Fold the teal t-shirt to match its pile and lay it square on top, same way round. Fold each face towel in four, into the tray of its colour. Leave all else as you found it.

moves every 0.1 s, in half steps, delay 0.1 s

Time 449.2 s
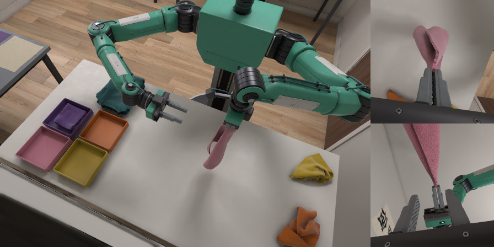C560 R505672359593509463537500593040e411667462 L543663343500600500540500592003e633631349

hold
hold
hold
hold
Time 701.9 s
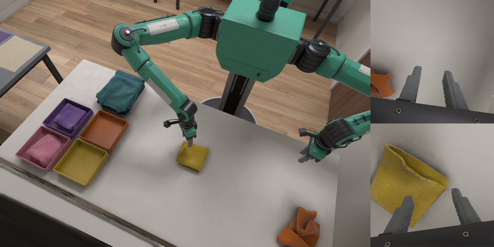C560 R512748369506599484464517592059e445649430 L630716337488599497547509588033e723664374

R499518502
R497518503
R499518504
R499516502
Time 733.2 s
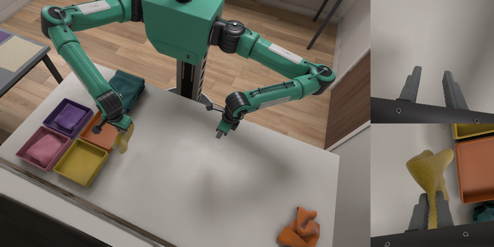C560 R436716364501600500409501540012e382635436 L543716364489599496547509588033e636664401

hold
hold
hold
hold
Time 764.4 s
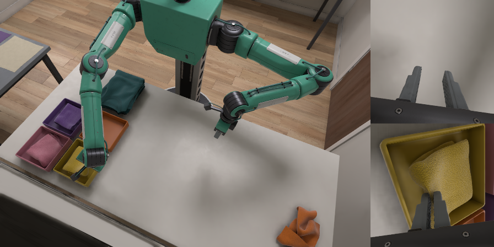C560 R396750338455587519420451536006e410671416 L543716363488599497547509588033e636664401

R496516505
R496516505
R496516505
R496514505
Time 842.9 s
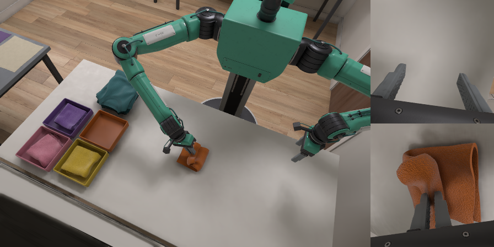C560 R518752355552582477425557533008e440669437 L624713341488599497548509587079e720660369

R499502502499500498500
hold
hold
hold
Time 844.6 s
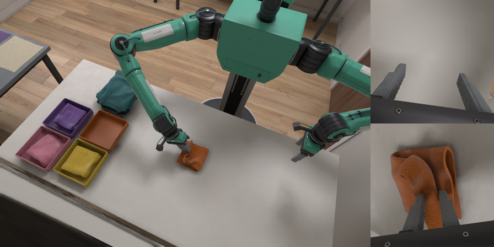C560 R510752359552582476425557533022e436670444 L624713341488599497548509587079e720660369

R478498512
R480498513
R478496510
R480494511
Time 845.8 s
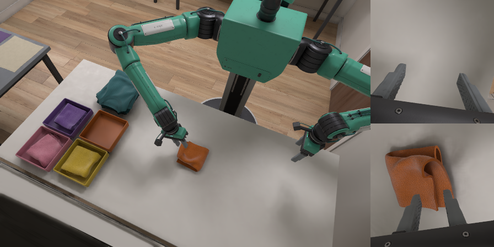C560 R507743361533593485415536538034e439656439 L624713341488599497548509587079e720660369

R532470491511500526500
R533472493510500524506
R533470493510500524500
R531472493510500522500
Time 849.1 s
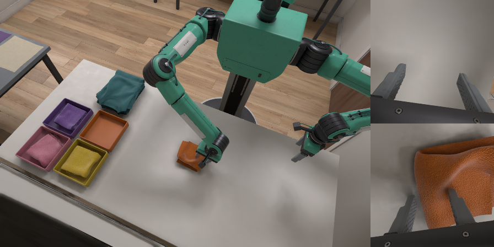C560 R530758350481598508411479540049e480654396 L624713341488599497548509587079e720660369

hold
hold
hold
R499502502
hold
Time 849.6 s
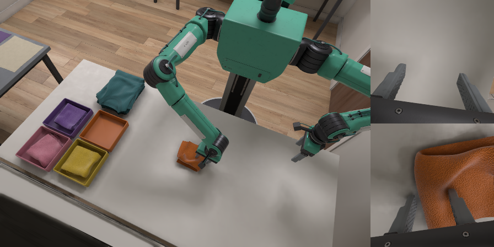C560 R530759350481598508411479540049e480654396 L624713341488599497548509587079e720660369

R496502505501500502500
R492500506501500502495
R492498506499500502494
R492498506500500500495
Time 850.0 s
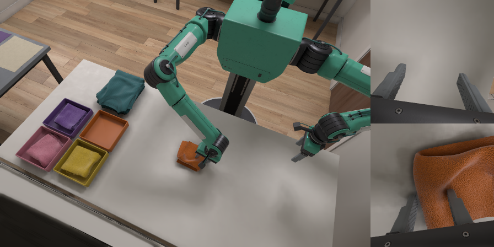C560 R529759351479597509411477540043e480654396 L624713341488599497548509587079e720660369

R493498504499500498495
R493498504497500495495
R493498504498500493495
R492498506496500493495
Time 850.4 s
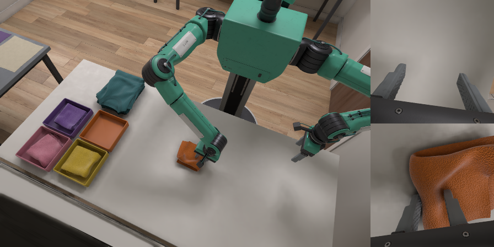C560 R528758351482598508411480540034e477653397 L624713341488599497548509587079e720660369

R492498506497500491495
R492498506497500491495
R492500506497500491495
R493500504496500493495
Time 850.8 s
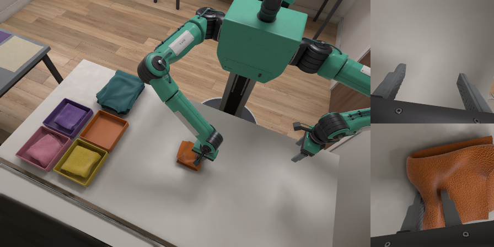C560 R526758352488599505410487541024e473653400 L624713341488599497548509587079e720660369

R495500503497500495495
hold
hold
R499502502498500499495
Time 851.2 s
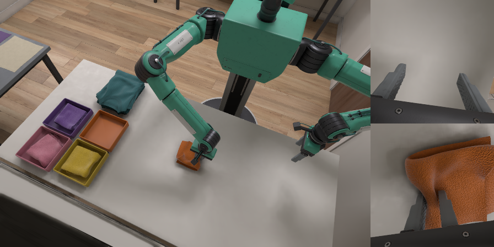C560 R526757352490599504409489541020e471653401 L624713341488599497548509587079e720660369

hold
R499502504501500498495
hold
R499502502500500500495
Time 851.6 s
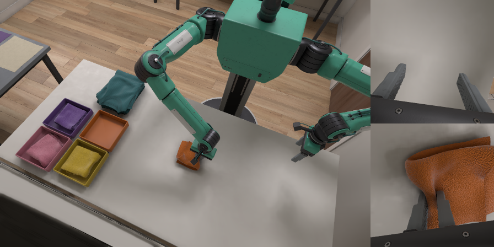C560 R526757352490599504409490541014e471654402 L624713341488599497548509587079e720660369

hold
R501502502500500500496
R501502502500500500504
hold
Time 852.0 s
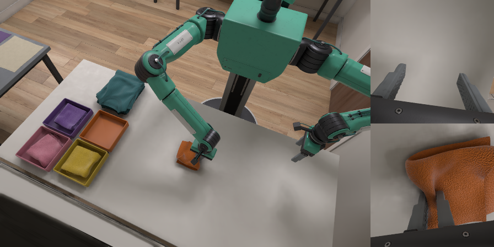C560 R526757352490599504409489541013e471653401 L624713341488599497548509587079e720660369

hold
R499502504
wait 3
R501496502
R504488501502500501500e507492496
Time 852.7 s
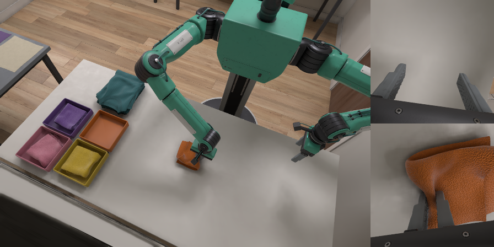C560 R526757352490599504409489541013e471653401 L624713341488599497548509587079e720660369

R504484501501500502500e512486493
R504482499501500502504
R504480499501500502500
R504480501501500502500
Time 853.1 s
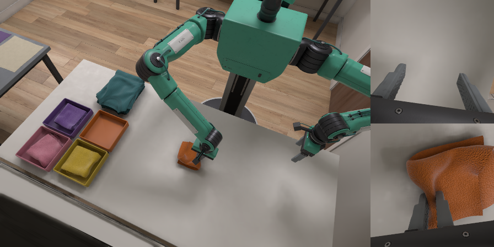C560 R527754351488599505410487541011e473650400 L624713341488599497548509587079e720660369

R504476501499500502504
R502472501
R500468500
R500470500
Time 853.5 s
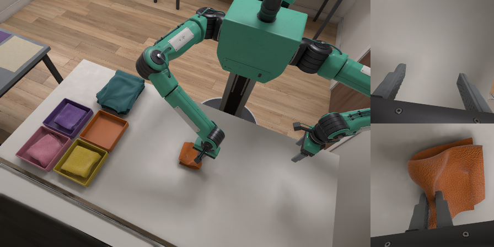C560 R527748351487599505410486541011e473647401 L624713341488599497548509587079e720660369

R500470500
R500470500
R500470500500498500500
R498470499
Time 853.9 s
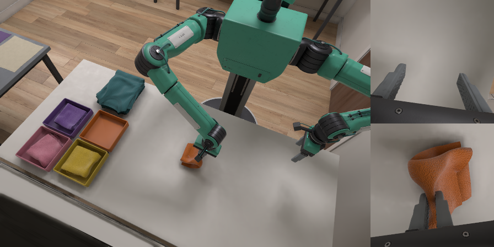C560 R528742351487599505410486540011e472644402 L624713341488599497548509587079e720660369

R494468498501500498500
R491464495499500496500
R491462495497500495500
R492462493497500495500
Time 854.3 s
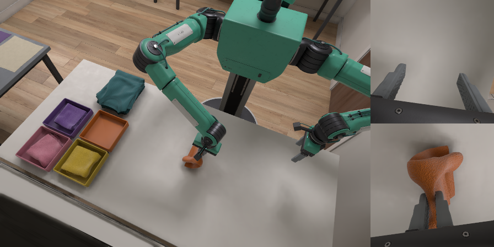C560 R526735349489599504409489540011e470641404 L624713341488599497548509587079e720660369

R490464493497500495500
R490464493498500493500
R489462495498500493500e490484514
R489462495497500495500
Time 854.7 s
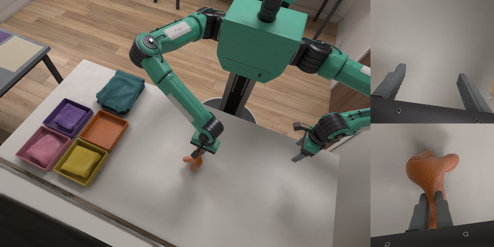C560 R524727347494600502409494541011e467638408 L624713341488599497548509587079e720660369

R492462493497500495500
R492464493497500495500
R490470493
R488474492499500498500
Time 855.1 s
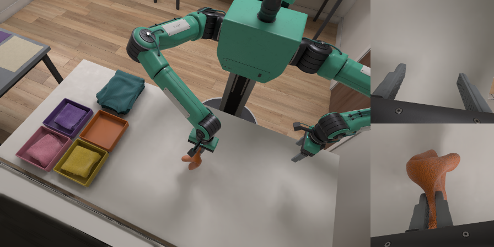C560 R522721345497600501409497541011e465635411 L624713341488599497548509587079e720660369

R488476490499500496500
R486478490
R488478490499500498500
R488478492497500497500
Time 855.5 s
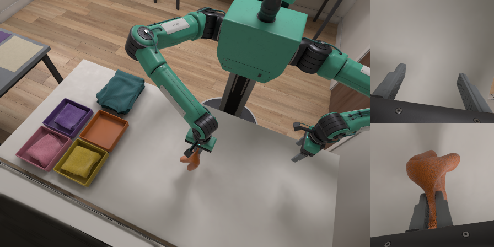C560 R520716342499600500409499541011e464635412 L624713341488599497548509587079e720660369

R493484496
hold
R499498502
hold
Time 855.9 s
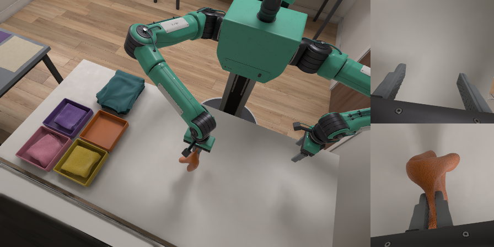C560 R519715342500600500409500541011e463634413 L624713341488599497548509587079e720660369

hold
hold
hold
hold
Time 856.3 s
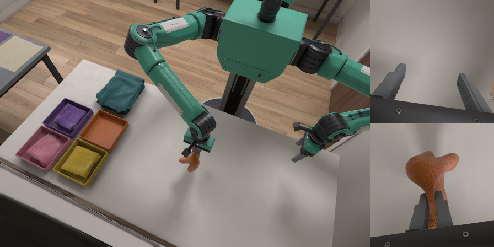C560 R519715342500600500409500541011e463634413 L624713341488599497548509587079e720660369

hold
hold
B500496500
B500487500
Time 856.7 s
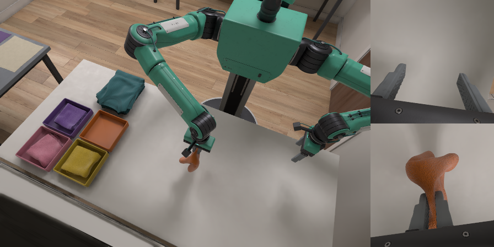C560 R519715342499600500409500541011e463634413 L624713341487599497548509587079e720660369

B500475500
B500464500
B500454500
B500446500
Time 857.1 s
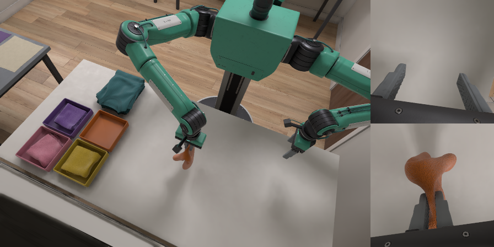C560 R506715348500600500409500541011e449634419 L611713347488599497548509587079e707660374

B500440500
B500436500
B500432500
B499431500
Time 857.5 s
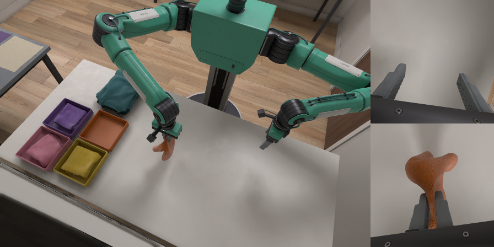C560 R482715358500600500409500541011e425634429 L587713358488599497548509587079e682660385

B499433500
B500436500
B500441500
B500449500
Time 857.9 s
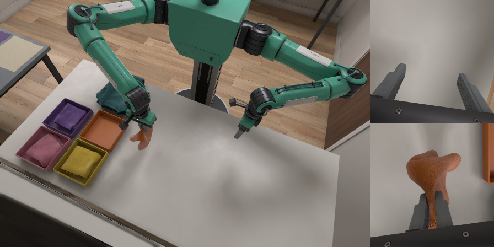C560 R456715370500600499409500541011e401634440 L562713369488599497548509587079e658660396

B500457500
B500467500
B500478500
B500490500
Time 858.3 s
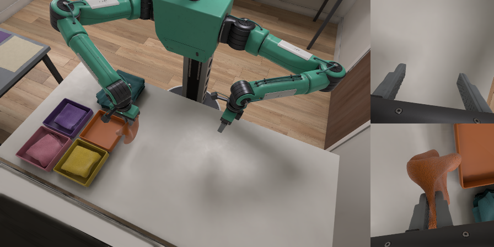C560 R442715376500600499409500541011e387634446 L547713375488599497548509587079e645660402

L504500499500500500500
hold
hold
hold
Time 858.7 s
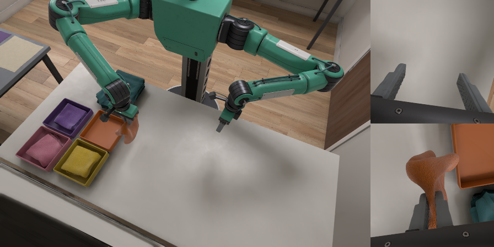C560 R443715375500600500409500541011e387634446 L548713374488599497548509588079e644660402

L496496505
hold
hold
hold
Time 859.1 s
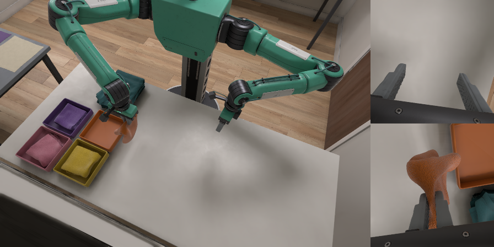C560 R443715375500600500409500541011e387634446 L548713375488599497548509587079e644660402

hold
hold
hold
hold
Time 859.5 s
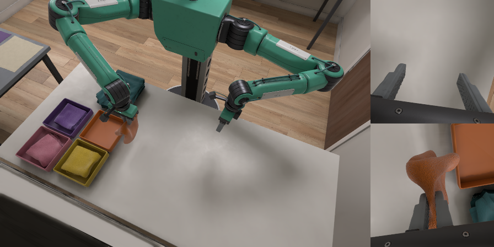C560 R443715375500600500409500541011e387634446 L548713375488599497548509588079e644660402

hold
hold
hold
hold
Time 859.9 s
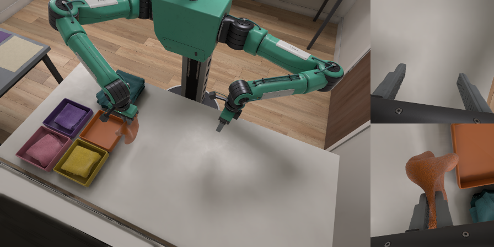C560 R443715375500600500409500541011e387634446 L548713375488599497548509587079e644660402

hold
hold
hold
hold
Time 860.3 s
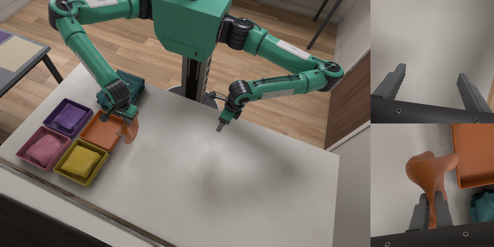C560 R443715375500600500409500541011e387634446 L548713375488599497548509587079e644660402

R472498510
R444498519
R430498525
R432498526
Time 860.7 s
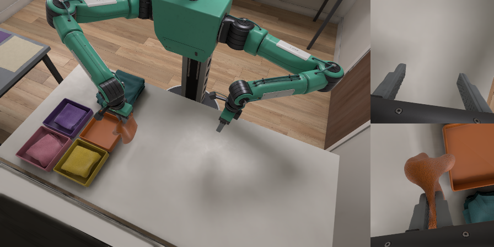C560 R434715378500600499409500541011e381635452 L548713375488599497548509588079e644660402

R433498522
R434498520e471502535
R435498522e473500536
R435496522
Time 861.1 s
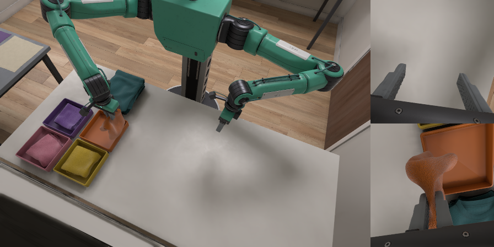C560 R420715382500600499409500541011e374635460 L548713375488599497548509587079e644660402

R432498524
R433498522502500501500
R433500522
R435500522
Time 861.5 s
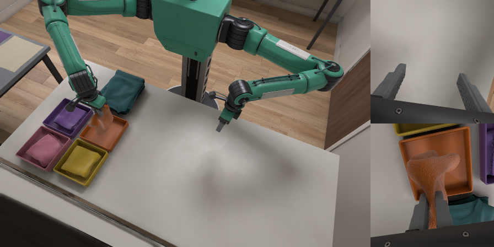C560 R406715386500600500409500541011e368637469 L548713375488599497548509587079e644660402

R441500524e479506535
R446502526e482506532
R449502524e485504531
R449504524
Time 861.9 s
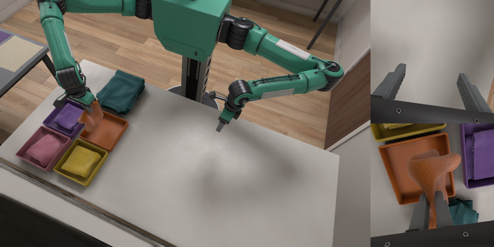C560 R394715391500600500409500541011e364638477 L548713375488599497548509587079e644660402

R449502524
R449504524
R449504524
R449504524
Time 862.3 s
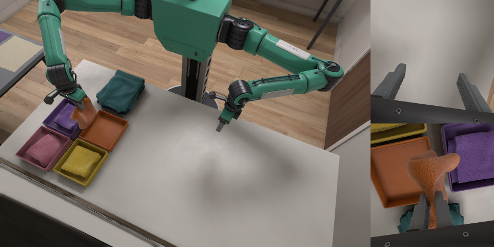C560 R382717396500600500409500541011e360641484 L548713375488599497548509587079e644660402

R448502526
R449502524e490506526
R449504524e492502527
R454506522
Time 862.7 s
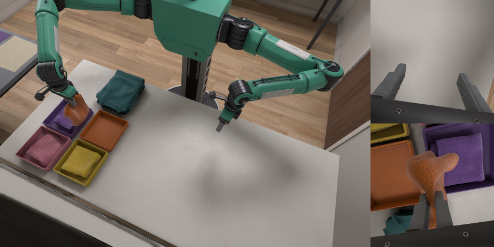C560 R371718401500600500409500541011e358642491 L548713375488599497548509587079e644660402

R477510514
R501516502
R514522496
R514522494
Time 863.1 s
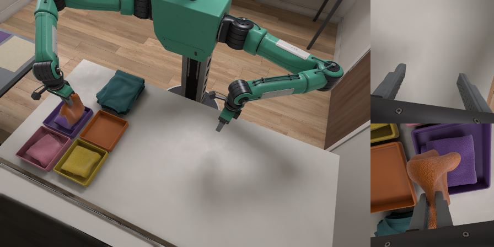C560 R370721402499600500409499541011e357644491 L548713375488599497548509587079e644660402

R514522496
R513522498
R516520496501500502500
R518518495502500507500
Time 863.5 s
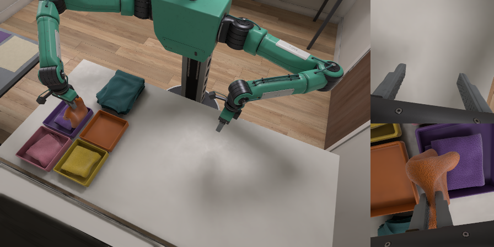C560 R373726400499600501409499541011e358645489 L548713375488599497548509587079e644660402

R519518493502500509500
R518518495503500509500
R518518495504498507500
R518516495504500507500
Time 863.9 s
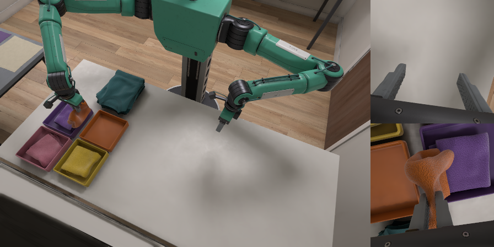C560 R377731399492600503409492540011e360645483 L548713375488599497548509587079e644660402

R521512492503500509500
R524508490503500509500
R526508489503500509500e518494461
R526508491503500509500e520492460
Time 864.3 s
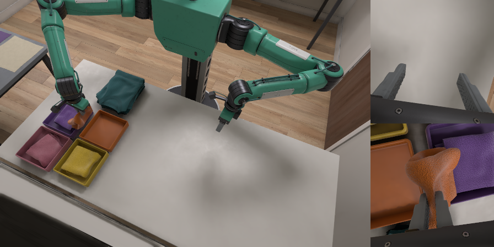C560 R382733396487599506410485540011e362645476 L548713375488599497548509587079e644660402

R526506491503500509500e520494460
R528506491503500509500e520500460
R526506491503500509500e522496461
R526508491504500507500
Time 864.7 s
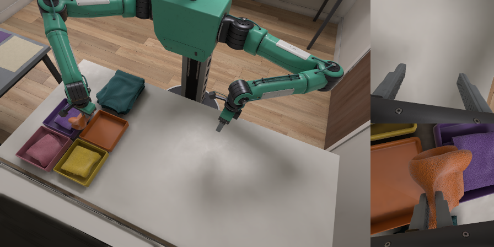C560 R387735394480598509411478540011e366643469 L548713375488599497548509587079e644660402

R528506490504500507500
R530506490503500509500
R531506488503498509500
R531506488503498509500
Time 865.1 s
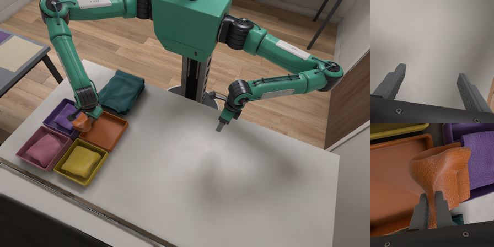C560 R393737391474596511412472539011e371643461 L548713375488599497548509587079e644660402

R531506488503500509500
R528506490503500509500
R528506490504500507500
R528506490504500507500
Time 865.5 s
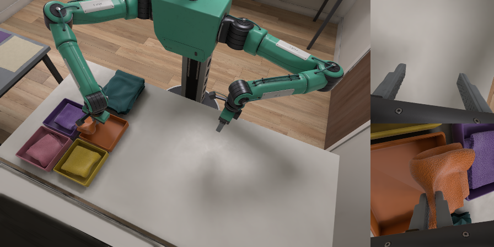C560 R400738389468594514414465538011e377644454 L548713375488599497548509587079e644660402

R528508491504500507500
R525508493502500507500
R523508492502500507500
R521508492502500507500
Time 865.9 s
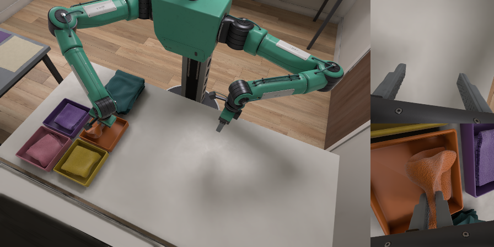C560 R405740386463592516416460537011e382645447 L548713375488599497548509587079e644660402

R521510492
R523510492501500504500
R523510492503500505500
R521508492502500507500
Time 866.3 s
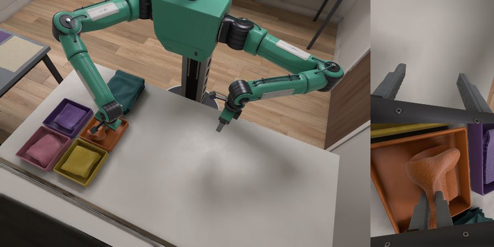C560 R411743384460590518418456536011e387647442 L548713375488599497548509587079e644660402

R514504496
hold
hold
hold
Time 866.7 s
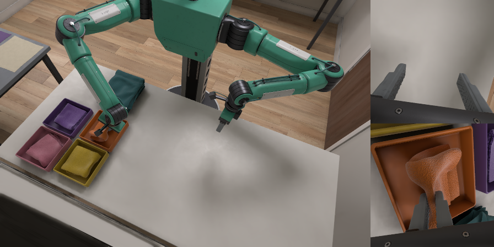C560 R412743383458589518419455536011e389647440 L548713375488599497548509588079e644660402

hold
hold
R504506499501500502500
R507512498503500503500
R511514497503498505500
